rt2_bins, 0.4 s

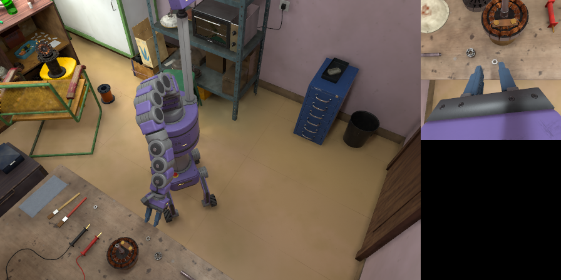R 645 -253 373, 45 -46 -77, -70 -71 1, 35. Base. Camera 1230 -175 1653, -57 20 -80, 35 94 -1

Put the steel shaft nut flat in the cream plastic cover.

0 144 107 96 129 125 167 161 128 128 128
